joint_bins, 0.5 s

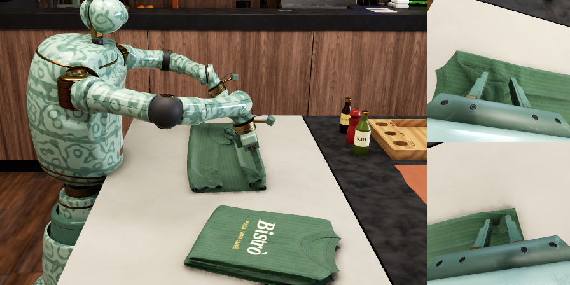R joints 99 31 -97 83 -131 81 32, 640 -165 78, 34 2 -94, 3 -100 -1, 30. L joints 80 59 -77 116 70 -85 -93, 574 280 94, 59 3 -81, 4 -100 -1, 46. Torso joints 256. Base. Camera 542 -1663 728, -3 93 -36, 100 3 0

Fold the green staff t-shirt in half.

131 95 127 59 162 149 73 62 150 90 126 48 212 93 87 96 128 128 128 128
